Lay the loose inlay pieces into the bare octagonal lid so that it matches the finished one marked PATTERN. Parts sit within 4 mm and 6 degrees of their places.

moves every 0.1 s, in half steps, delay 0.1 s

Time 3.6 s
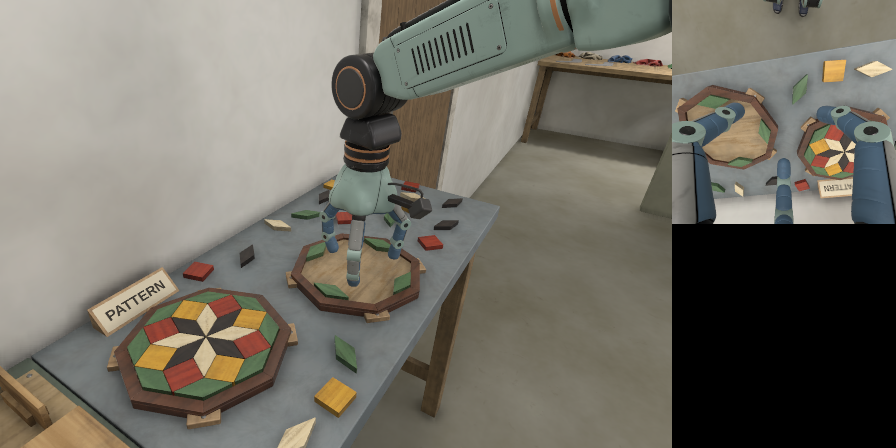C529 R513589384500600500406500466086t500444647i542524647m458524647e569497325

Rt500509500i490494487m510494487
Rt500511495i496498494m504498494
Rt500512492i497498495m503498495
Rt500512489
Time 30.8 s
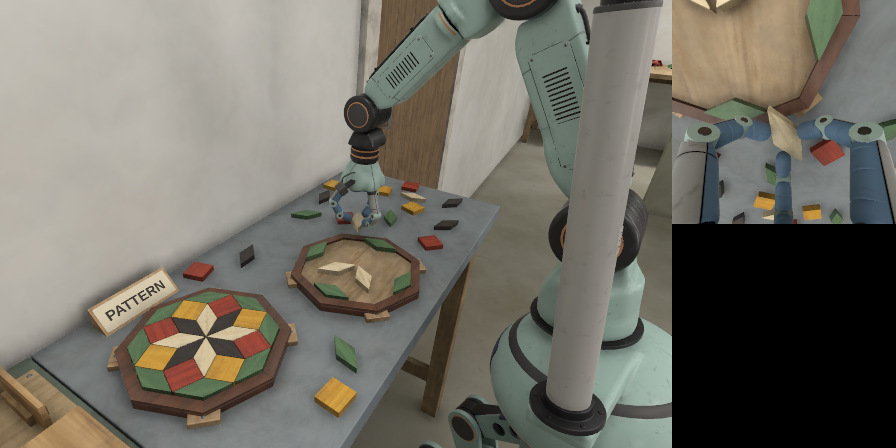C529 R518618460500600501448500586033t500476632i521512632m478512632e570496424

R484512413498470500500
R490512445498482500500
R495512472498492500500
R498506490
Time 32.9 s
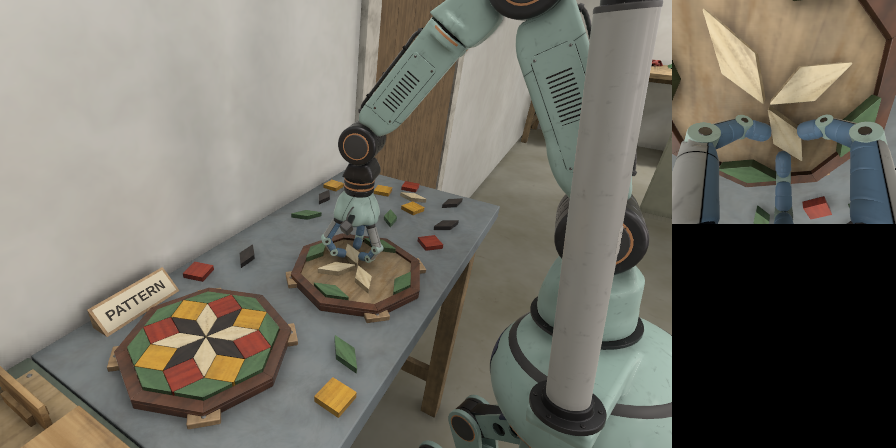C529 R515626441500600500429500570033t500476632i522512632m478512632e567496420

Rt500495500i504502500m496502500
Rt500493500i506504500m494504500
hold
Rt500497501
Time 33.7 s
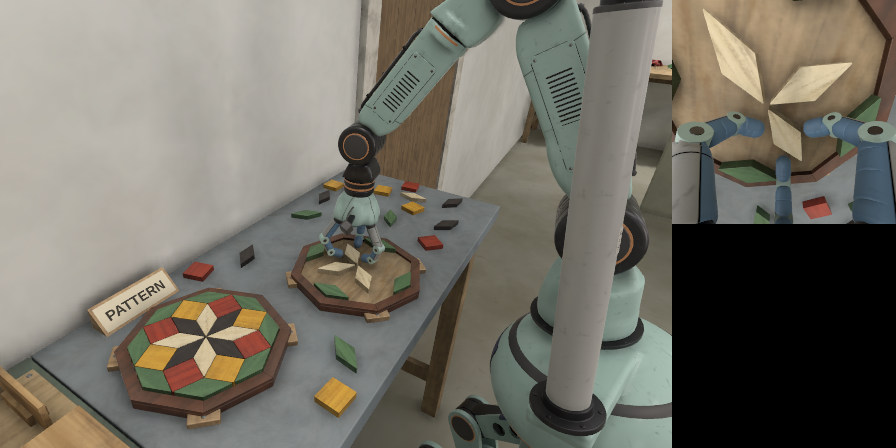C529 R515626441500600500429500570048t500469633i528516633m472515632e567496420

R510472516
R523472542500504500500
R542480574500508500500
R552486598500508500500
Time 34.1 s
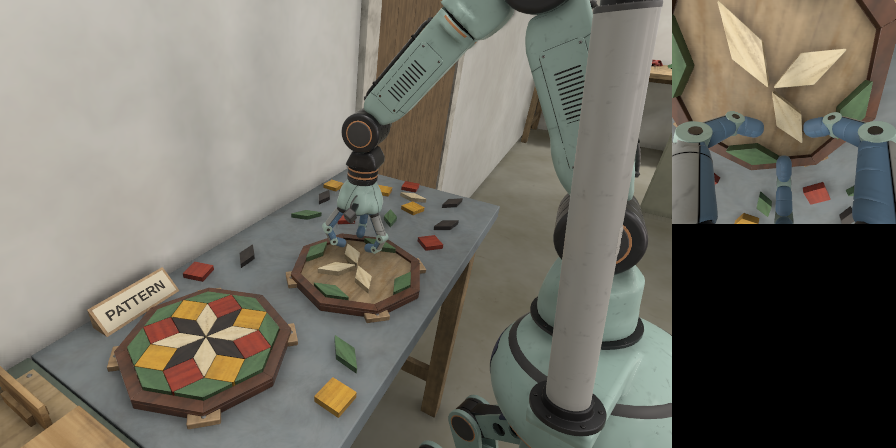C529 R517620445500600500430500571048t500468633i528516633m473516632e571494419

R558490607501510498500
R558496607501510498500
R558500605502510500500
R558500607502510500500
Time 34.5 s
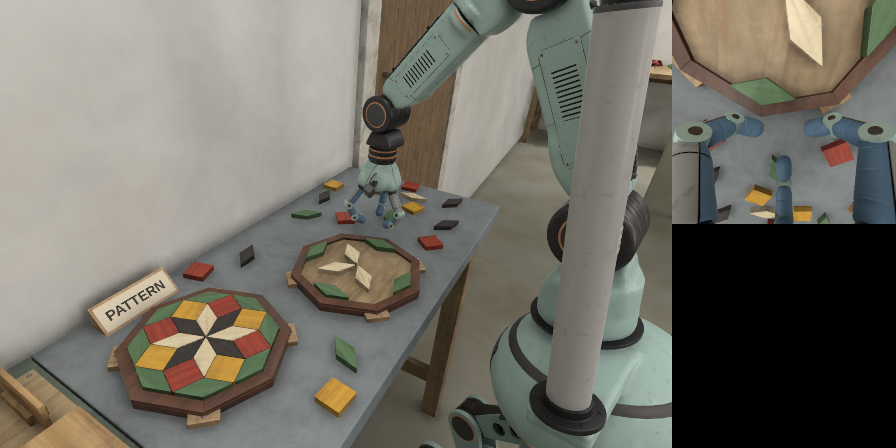C529 R529618467500600499435500576048t500468633i528516633m473516632e575495425

R561500608501510498500
R558500607501510498500
R558500605502510500500
R558504605502510500500
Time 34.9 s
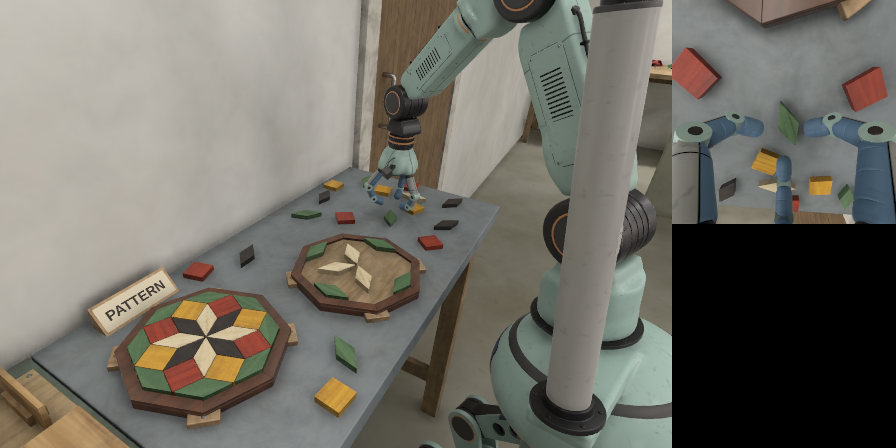C529 R541618490500600499441500580048t500468633i528516633m473516632e576498435

R558512607502510500500
R552520598502508500500
R544528584502508500500
R534530560
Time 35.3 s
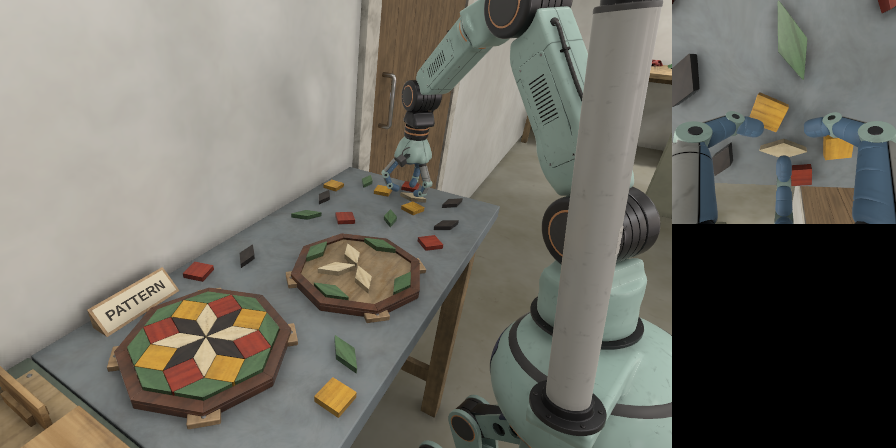C529 R553620512499600499446500584048t500468633i528516633m473516632e578505448

R519528534501502498500
R508520515502502500500
R501510504
R500502500
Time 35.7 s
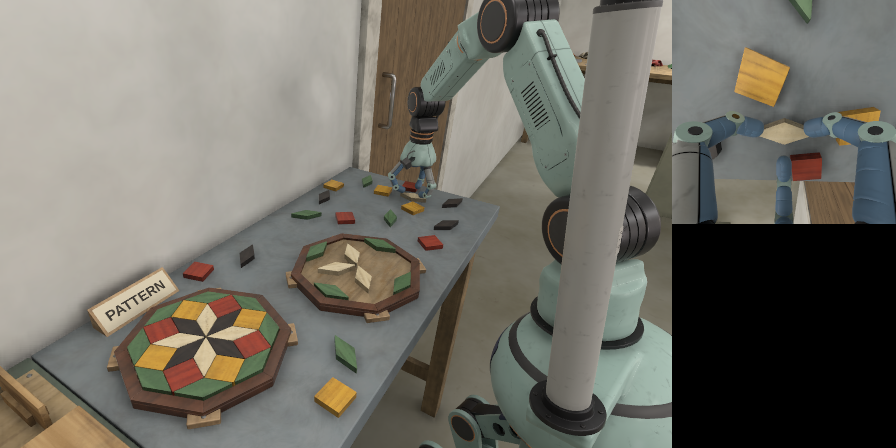C529 R558626521500600500449500586048t500468633i528516633m473516632e578511455

hold
hold
hold
R500508500t500505500i496498500m504498500
R500516500
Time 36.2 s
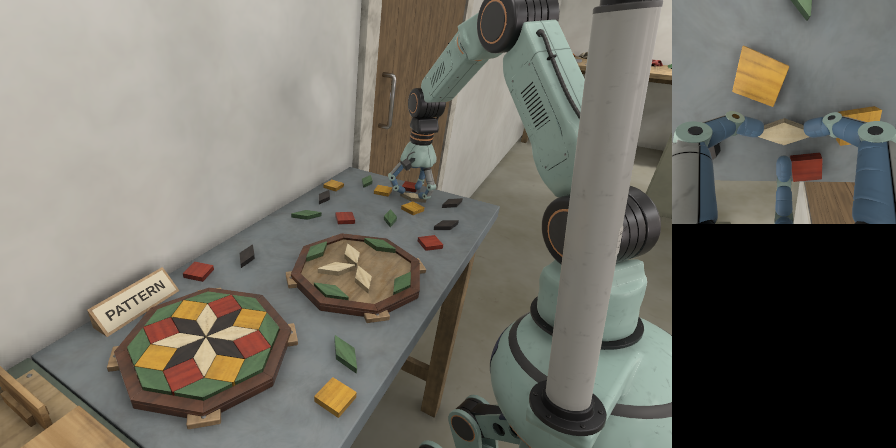C529 R558627521499600500449500586048t500468633i528516633m473516632e578511455

R500516500500502500500i496498500m504498500
R500510500t500506500i496498500m504497500
R500506500t500506500i496498500m504497500
Ri496498500m504498500
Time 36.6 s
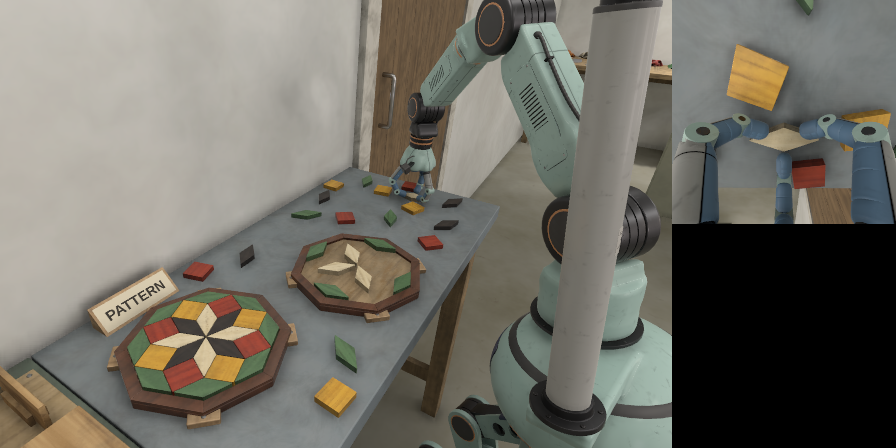C529 R558629521500600500450500586036t500475633i523513633m477513632e578512456

Rt500499500i496497500m502499500
Rt500499499i499499499
Rt500501498i496498497m504498497
Rt500502498i495498497m505497497
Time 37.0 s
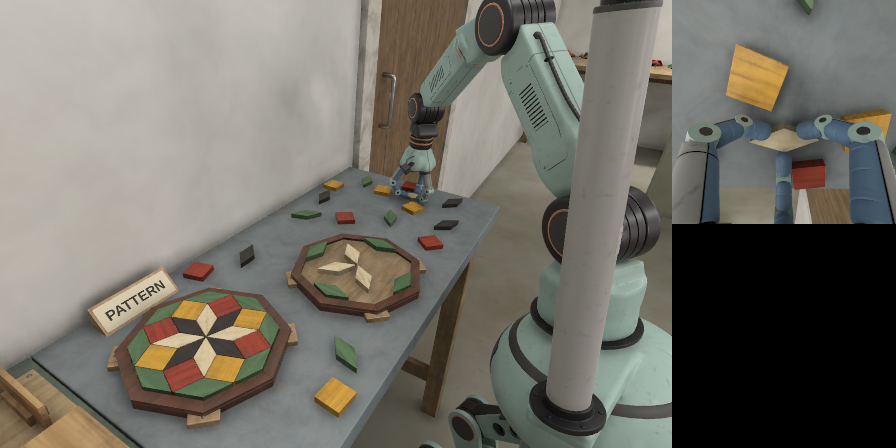C529 R558629521500600500450500586033t500476632i521511633m478512633e578512456

hold
Rt500502499
hold
Ri496499498m505498498
R500498500
R500484500
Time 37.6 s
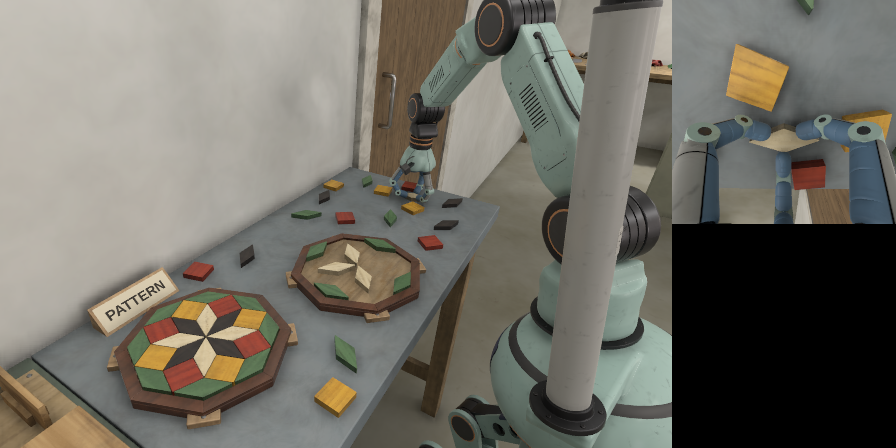C529 R558630521500600500450500586033t500476632i521511632m478512632e578512456

R500470498
R495462487500496500500i496500498
R488460470500492500500
R477466436500486500500
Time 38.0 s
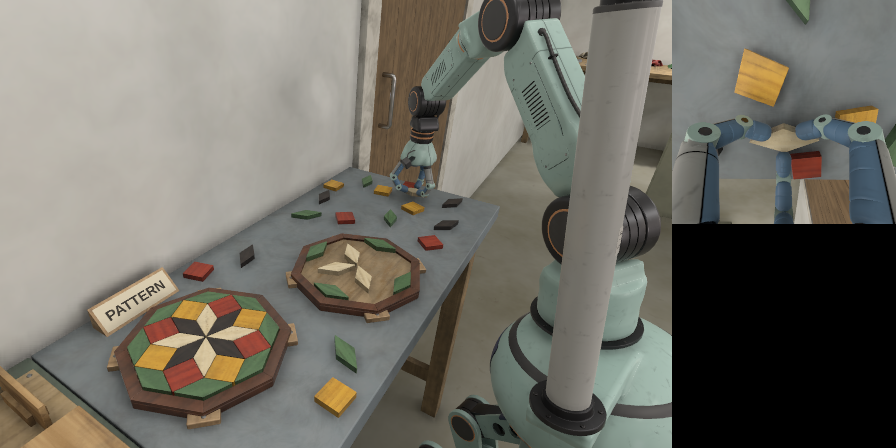C529 R558624520499600500449500586032t500476632i521510632m478512633e579510453

R466476406500478500500m506497497
R459486389498474500500
R458490385498472500500
R458496385498472500500
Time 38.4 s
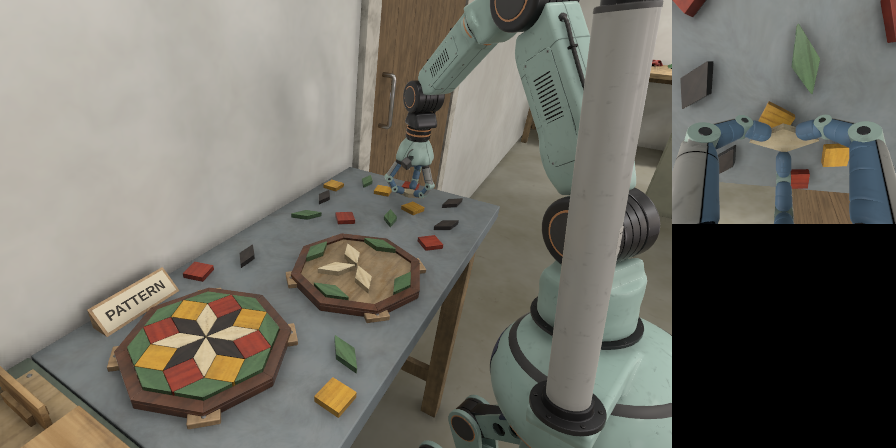C529 R551619502499600500437499577032t500476632i521510632m478512633e578500440

R458500383498472500500i495501499
R458500383498472500500
R458500383496472501500
R458500385496474501500
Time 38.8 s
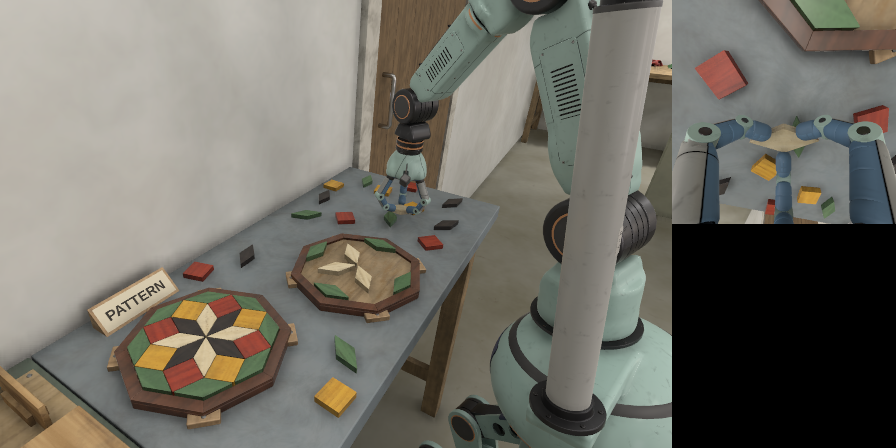C529 R542618476499600500422499562032t500476632i521511632m478512633e579494427

R457500381499474502500
R455502381499472502500
R458506385496472501500
R462512398496476501500
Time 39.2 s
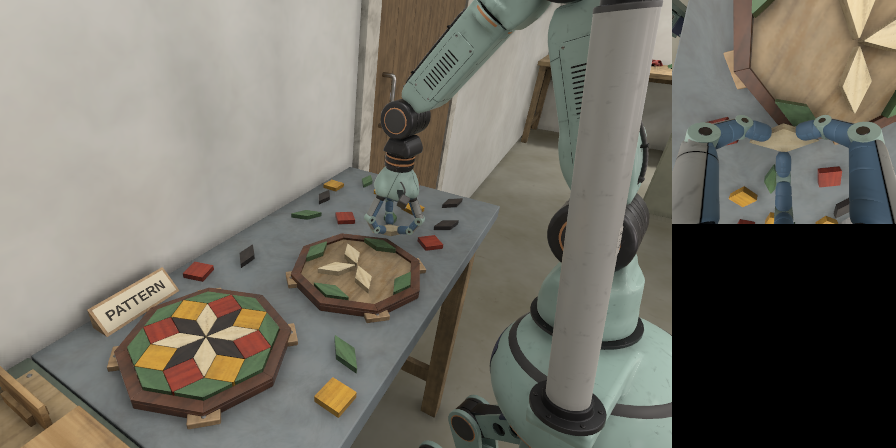C529 R534618451499600500411499545032t500476632i521511632m478512633e581490417

R469514417499480502500
R480514445499488502500
R489510472498494500500
R496506491
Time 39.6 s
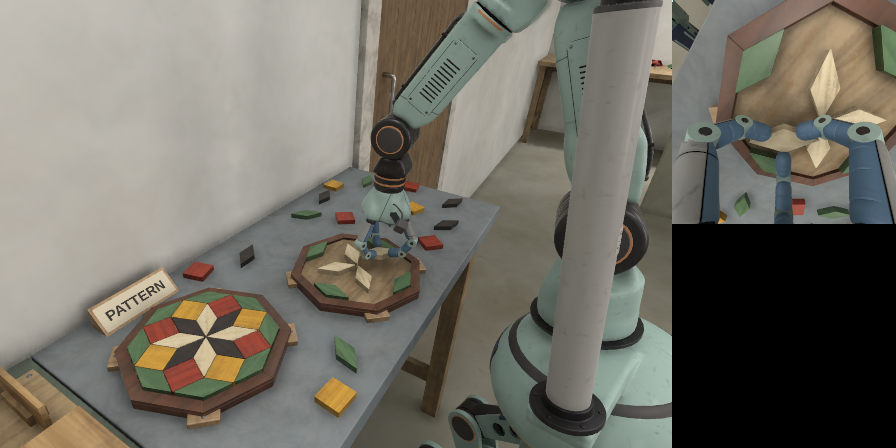C529 R528621433498600499405498532032t500476632i521511632m478512633e579490414

hold
R500502500498500500500
hold
Rt500501500
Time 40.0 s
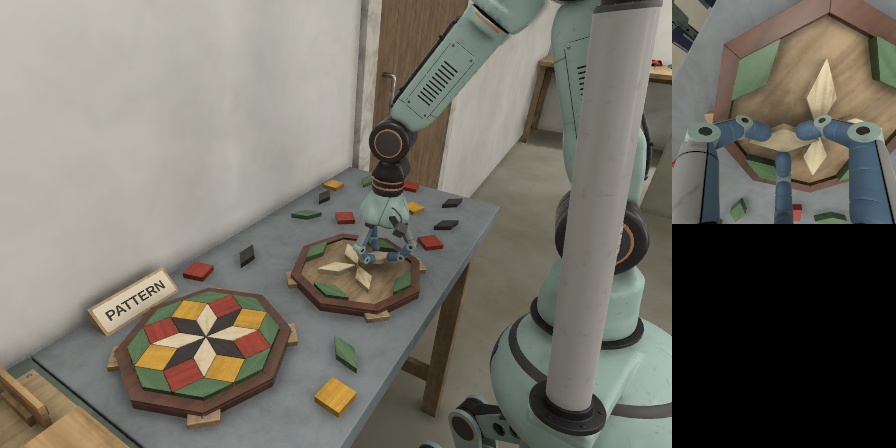C529 R527622432498600498405499531032t500476632i521511632m478512633e578490414

Rm506497496
hold
hold
R500506500502500500500
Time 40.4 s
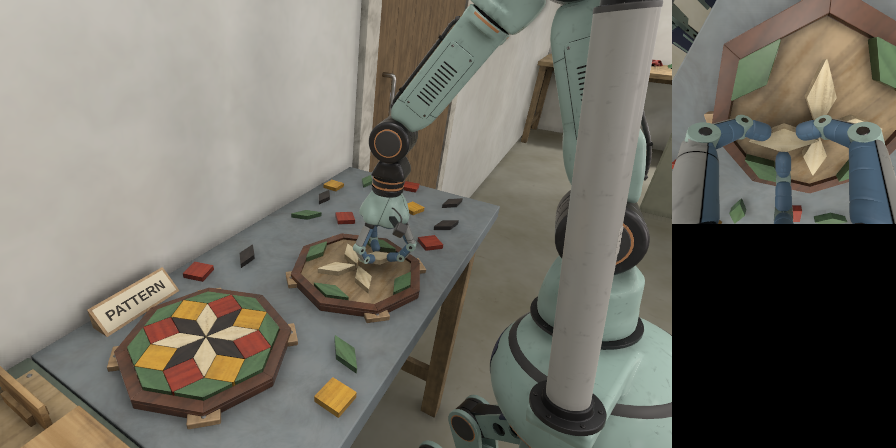C529 R527622432498600498405499531033t500476632i521511633m478512633e578491414

R498512499504502499500
R498516499
R500516500m506497497
R500512500
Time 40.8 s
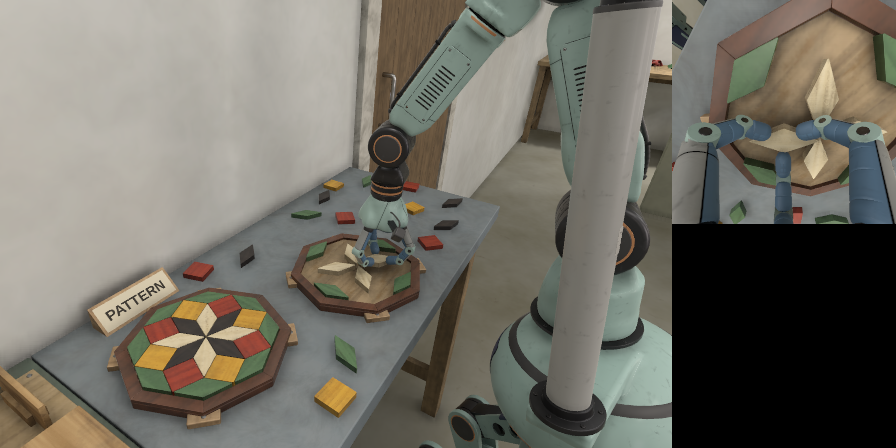C529 R527624432499600500405499531033t500476632i521511633m478512632e576491415

R500506500
R500502500
hold
Ri496501498
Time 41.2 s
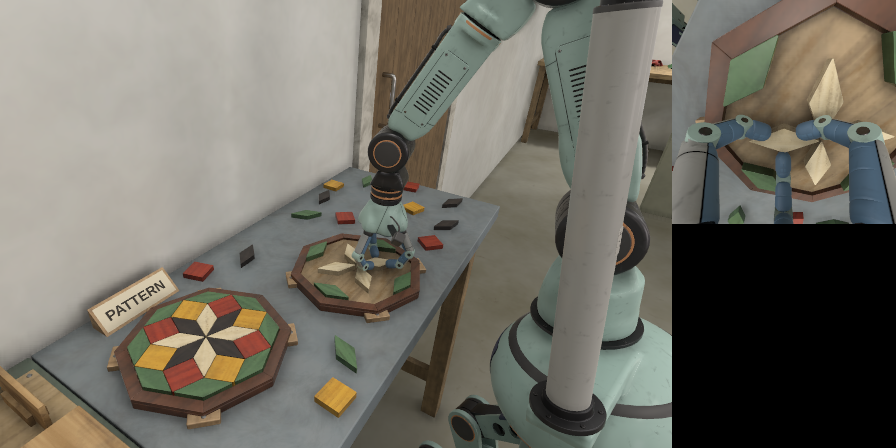C529 R527626432499600500405499531033t500476632i521511633m478512632e575492415

hold
Ri497501499m505498498
Rt500501500i499500500m502499500
Rt500499500i501500500m499501500
Rt500496500i503502500m497502500
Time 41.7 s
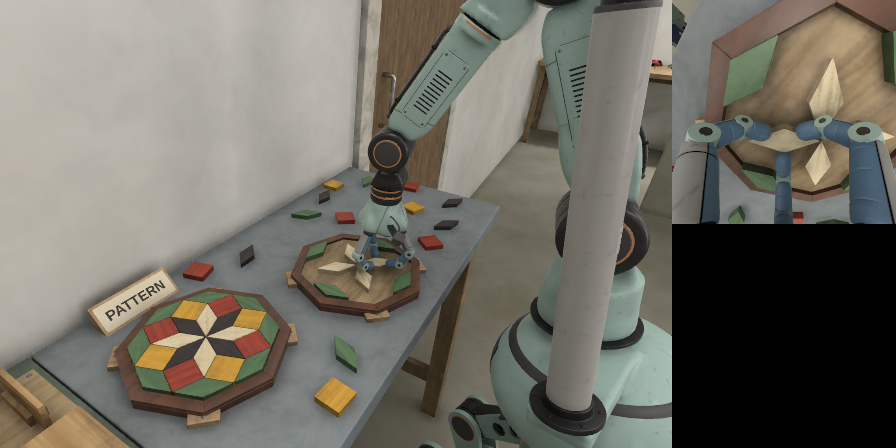C529 R527626432499600500405499531033t500476632i521511633m478512633e575492415

hold
Rt500497500i504502500m498501500
Rt500498500i502502500
hold
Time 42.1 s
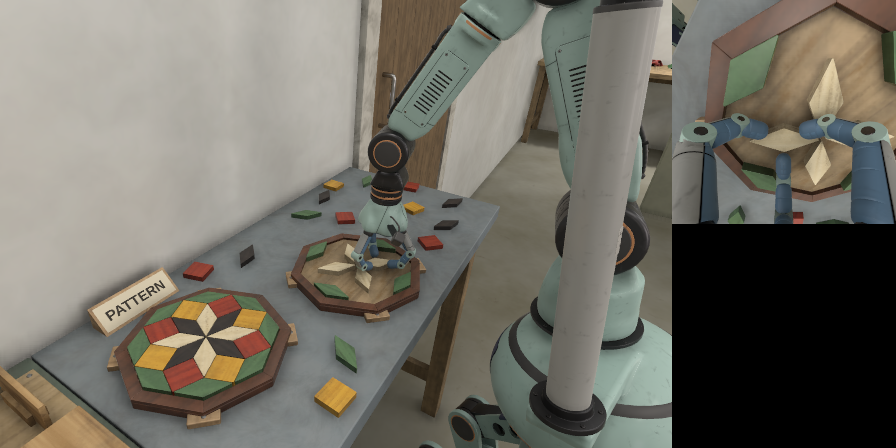C529 R527626432499600500405499531040t500472632i524513633m475514633e575492415

R500498500m500501500
R500492500
R500484500
R500476500
R500474500
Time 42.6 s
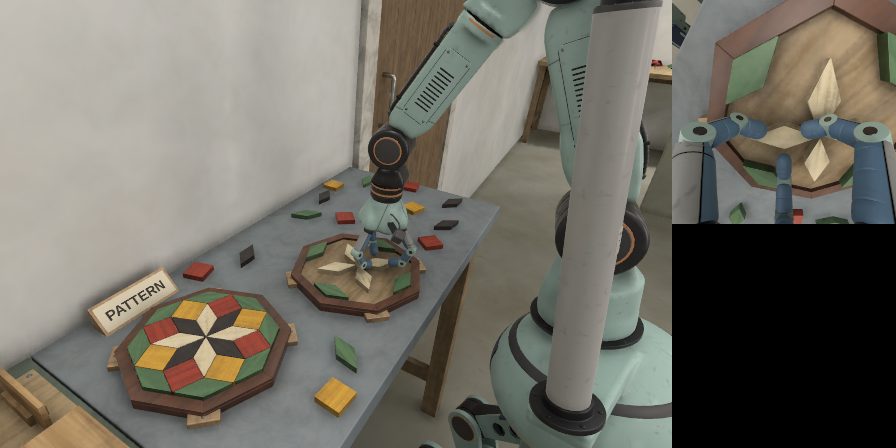C529 R527624432499600500405499531041t500471632i524514633m475514633e577491415

R502482500
hold
R500500500
hold
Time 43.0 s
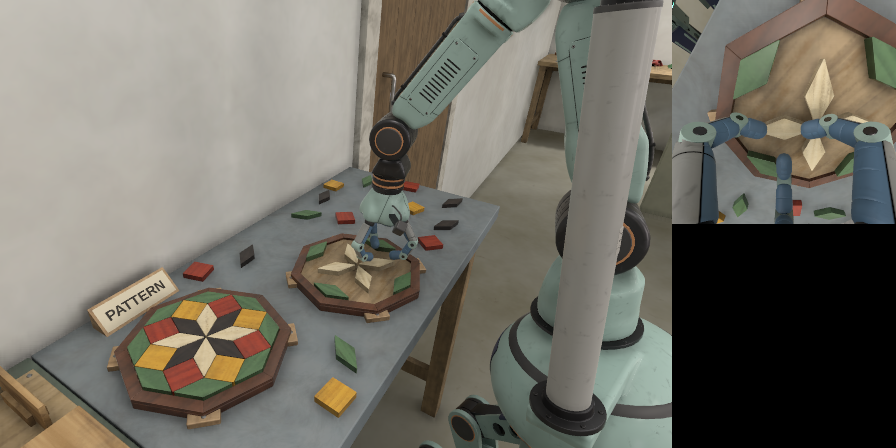C529 R527620432499600500405499531041t500471632i524514633m475514633e580490413

R500500502t500497500i503502500m497502500
R504496516500498500500
R507492535500496500500
R515492575500492500500
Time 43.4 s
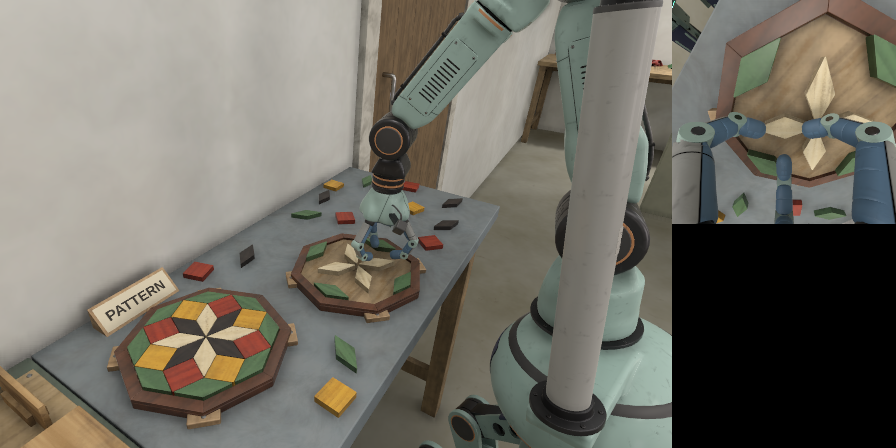C529 R527620433499600500405499531046t500469632i526515633m473516633e580490414

R522494610502488500500
R528498627501486498500
R530500635501486498500
R529506637501486498500
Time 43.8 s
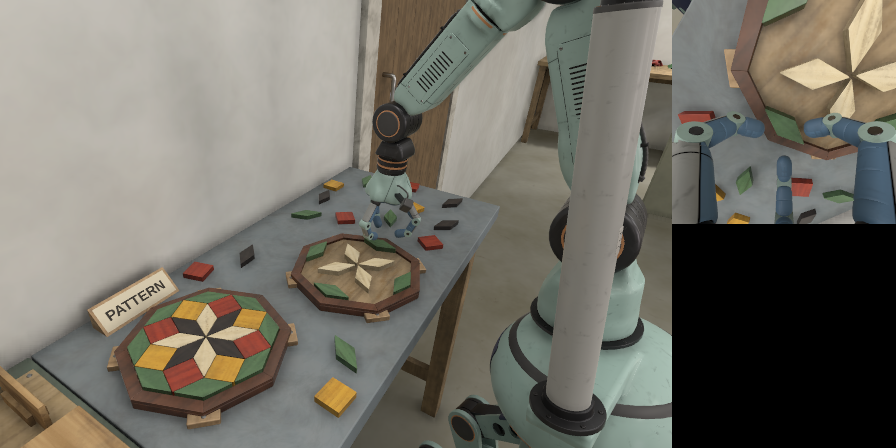C529 R531618454499600499403499523048t500468632i527516633m472516633e579492419

R528514633504486499500
R526524619504486499500
R523532597502488500500
R514532563502492500500
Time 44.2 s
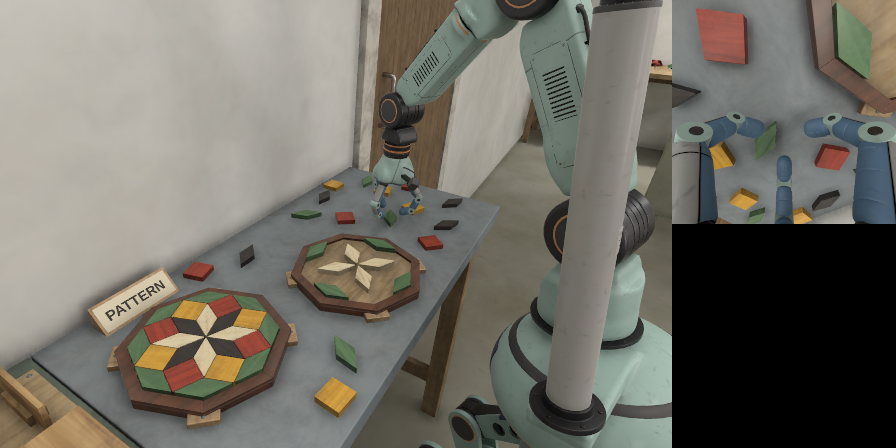C529 R537621481499600499401499513048t500468632i527516633m472516633e575498432

R506524532
R501514510
R500506502
R500502500
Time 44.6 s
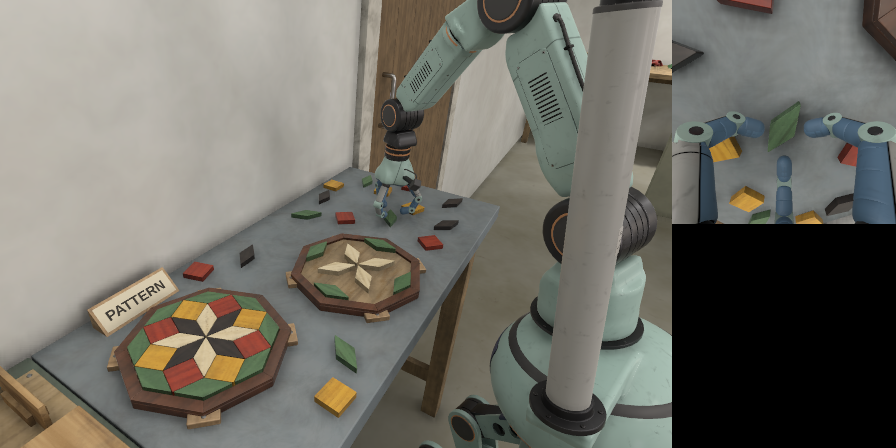C529 R539626490499600499400499509048t500468632i527516633m472516633e572502439

hold
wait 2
R500506498t500504501i496497500m504497500
R500514498
R498516499t500503500i496497500m504497500
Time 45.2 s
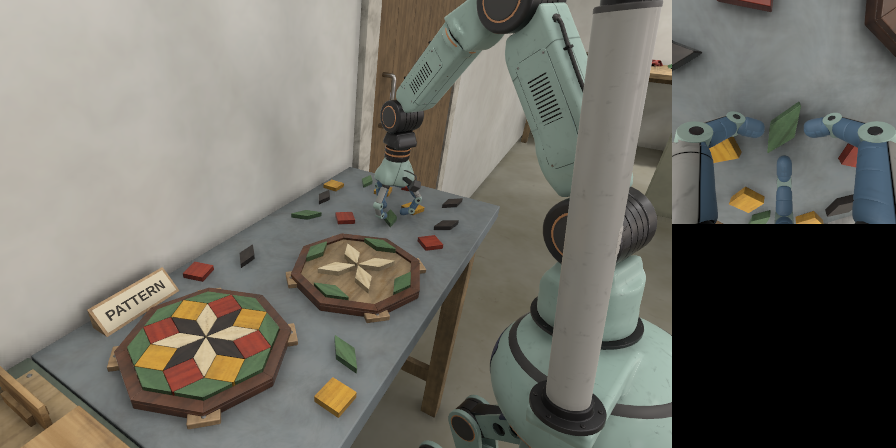C529 R539627490499600500400499509047t500469632i527516633m473516633e572502439

R500512500t500506500i496497500m505497500
R500506500t500506500i495498500m505497500
Rt500505500i495498500m505498500
Rt500499499i499499499m501499499
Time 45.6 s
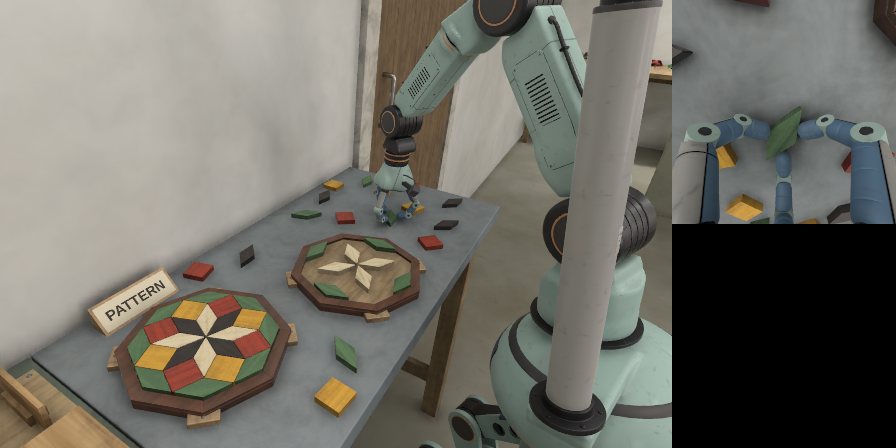C529 R539630490499600500400499509034t500475633i522513633m478513633e571503441

Rt500501498i497497497m504497497
Rt500502498i496496497m505496497
Rt500504499
Rt500504499
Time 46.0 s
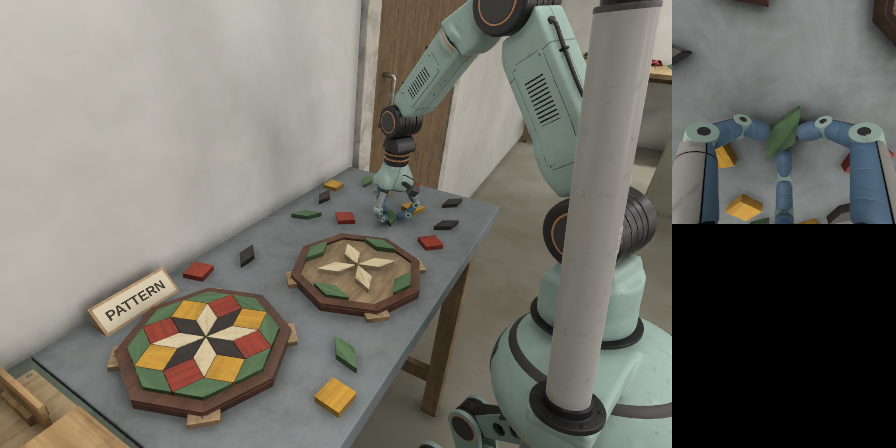C529 R539630490499600500400499509033t500474632i520512632m480512632e571503441

Rm502496498
hold
hold
R500486500
R501470498
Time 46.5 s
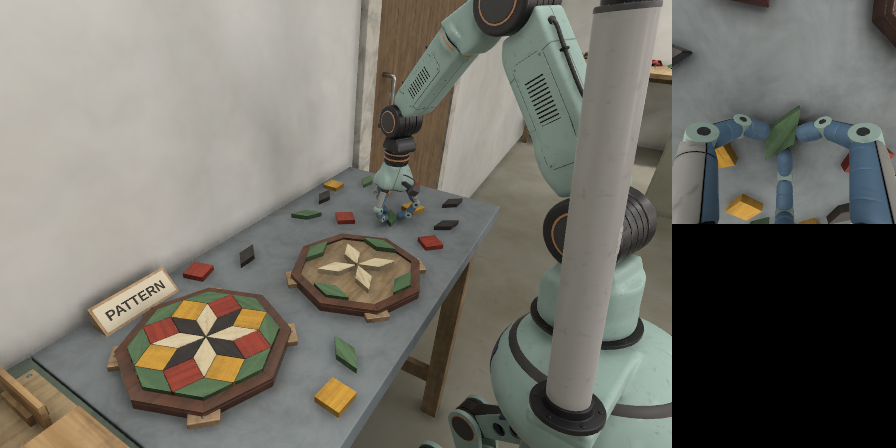C529 R539629490499600500400499509032t500474633i520512632m481512632e571503440

R500460485500498500500
R500460467500496500500i499496499m502496498
R499468432502490500500
R501478399502482500500
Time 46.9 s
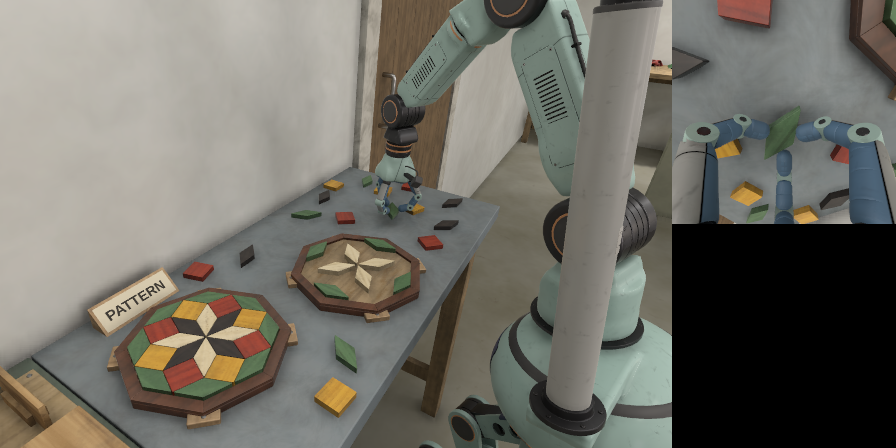C529 R539622487499600500400499508032t500474633i519512632m480512632e574499435

R500486380502480500500
R501492374500480498500
R501498374500480498500
R500506378500480500500
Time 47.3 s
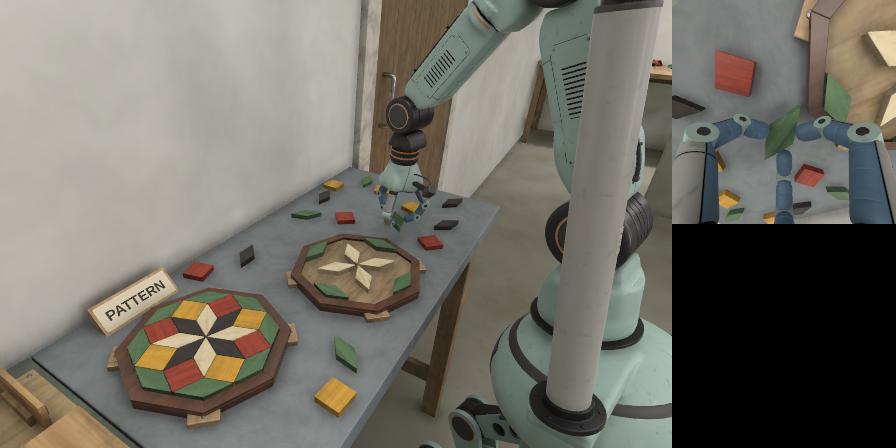C529 R539619463500600502400500494032t500474633i520511632m481512632e580491420

R501512392500482500500
R500514411498484500500
R500512442498490500500
R499510471498496500500
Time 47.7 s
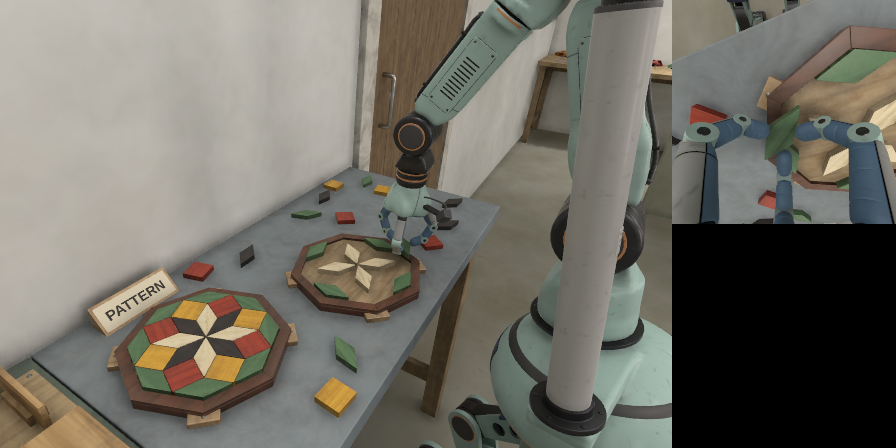C529 R540620440500600503402500481032t500474633i520511632m481512632e585488412

R499506490
R499504496
hold
hold
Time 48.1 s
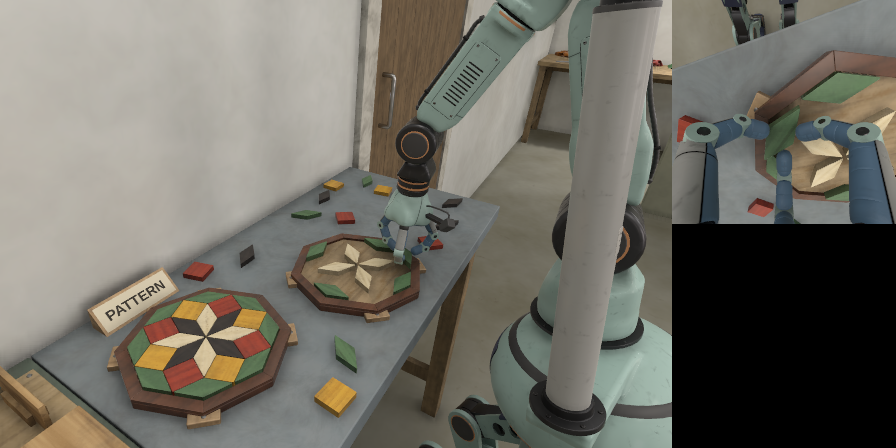C529 R540622436499600503402500479032t500474633i520511632m481512632e585488412

hold
R498504500500498494500t500505497i499497499m501496499
R498508499499496488500
R496510499
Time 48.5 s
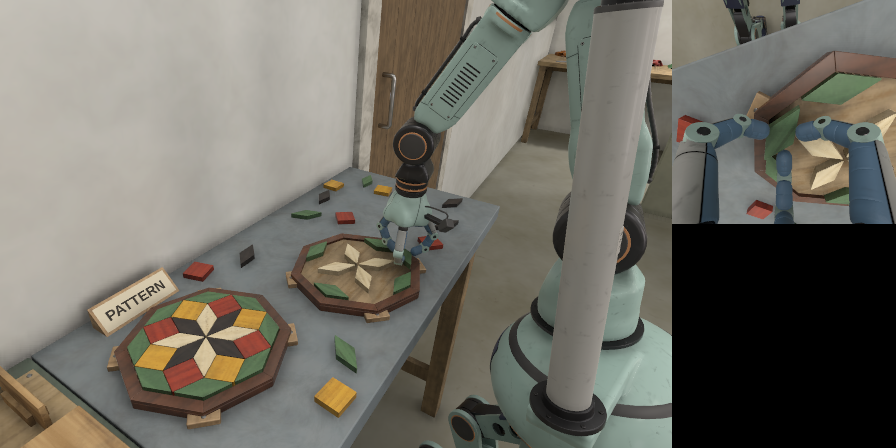C529 R540622436503600503402503478032t500474633i520511632m480512632e584489413

R498510500
R502512500
R504516499
R502512500
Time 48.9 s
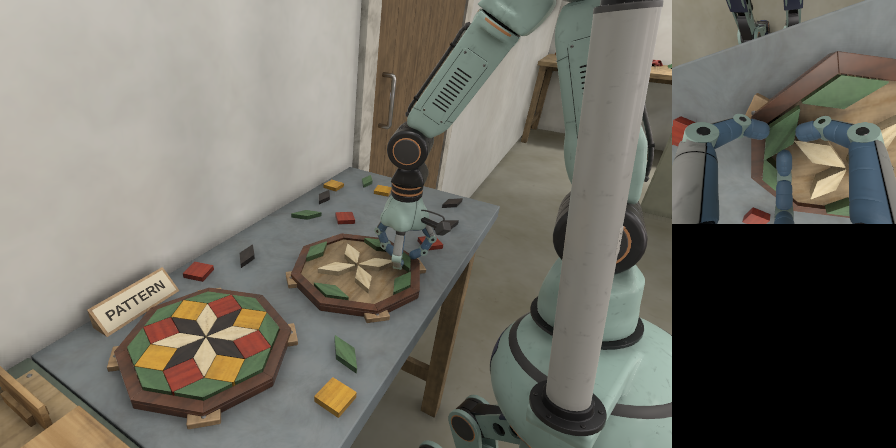C529 R539625436505600502403505477032t500474633i520511632m480512632e581490414

R500506502
hold
R500502500
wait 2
Rt500504498i499497499m501497499
